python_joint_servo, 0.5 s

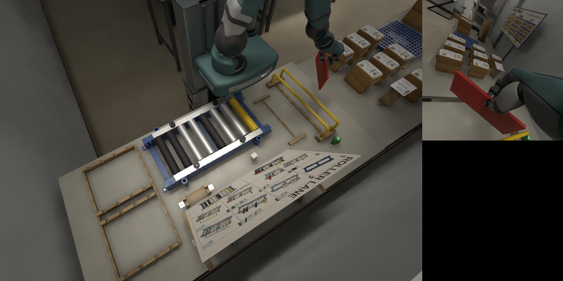R joints -68 16 140 -18 14, 206 418 215, -10 14 -99, 55 83 6, 2, tips 16 37 124, 21 55 125, 3 54 125. Torso joints 742. Base. Camera 579 -373 902, -39 20 -90, 51 86 -3
arm.servo_j([-1.183, 0.287, 2.441, -0.312, 0.244])
arm.gripper.move(0.002)
arm.move_thumb(0.016, 0.037, 0.124)
arm.move_index(0.021, 0.055, 0.125)
arm.move_middle(0.003, 0.054, 0.125)
torso.move(0.742)
base.move(0.000, 0.000, 0.000)

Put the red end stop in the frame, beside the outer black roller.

arm.servo_j([-1.124, 0.219, 2.488, -0.291, 0.239])
arm.gripper.move(0.000)
arm.move_thumb(0.017, 0.057, 0.117)
arm.move_index(0.020, 0.045, 0.121)
arm.move_middle(0.004, 0.048, 0.122)
base.move(0.000, 0.000, 0.002)
